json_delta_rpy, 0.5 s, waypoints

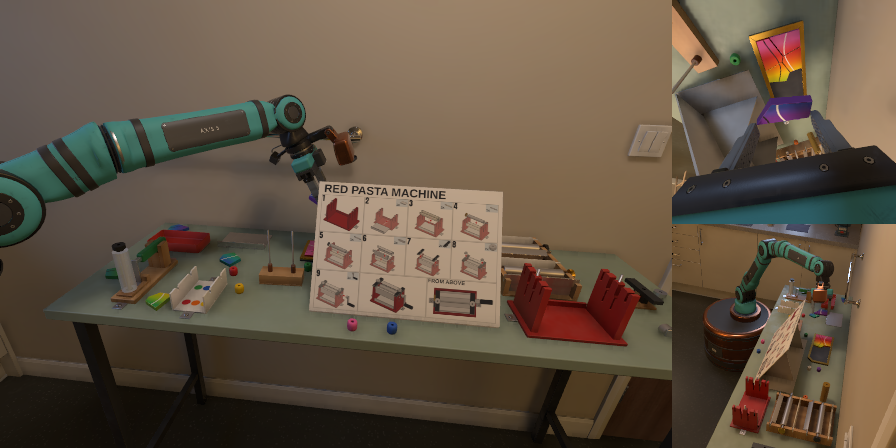R 387 -893 1044, -5 -43 -90, 91 -39 13, 72. Base. Camera -455 -662 1343, 87 -28 -41, -29 -96 3

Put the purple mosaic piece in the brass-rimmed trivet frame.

{"arm": {"position": {"x": -12.8, "y": -138.9, "z": -116.9}, "rotation": {"roll": -5.2, "pitch": 7.6, "yaw": 3.5}, "grip": 0.62}, "base": {"forward": 0.1, "left": -0.1, "turn_left": 0.0}}
